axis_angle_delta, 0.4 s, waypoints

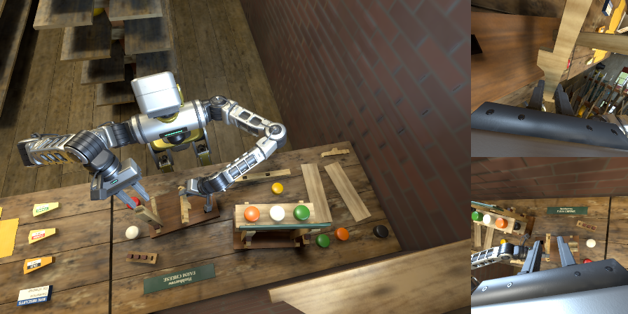R 423 -137 468, 44 20 -88, 16 -98 -15, 31. L 344 -35 160, -22 -68 -70, -23 -66 72, 21. Base. Camera 673 37 1119, -40 18 -90, 35 94 4

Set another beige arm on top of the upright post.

right position: 0.0 0.0 0.0
left position: -8.2 -6.2 3.1; rotation: -0.94 0.33 0.08 29.6; gripper: 0.0
